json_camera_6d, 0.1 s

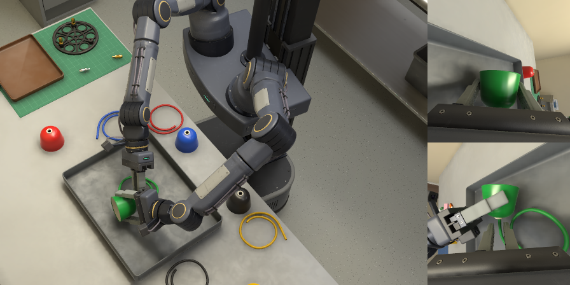R -212 141 1767, 4 98 17, -55 -12 83, 17. L -255 180 1755, -82 -6 57, -18 -92 -35, 69. Camera 1630, 6 -56 -83
{"right": {"position": [-0.212, 0.141, 1.767], "rotation": [-0.836, 0.124, -0.535, -0.548, -0.125, 0.827], "gripper": 0.017}, "left": {"position": [-0.255, 0.180, 1.755], "rotation": [-0.540, 0.385, -0.749, -0.175, -0.921, -0.347], "gripper": 0.069}}

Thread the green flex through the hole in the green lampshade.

{"right": {"position": [-0.204, 0.134, 1.776], "rotation": [-0.710, 0.224, -0.668, -0.700, -0.125, 0.703], "gripper": 0.017}, "left": {"position": [-0.255, 0.180, 1.755], "rotation": [-0.540, 0.385, -0.748, -0.176, -0.921, -0.347], "gripper": 0.059}}
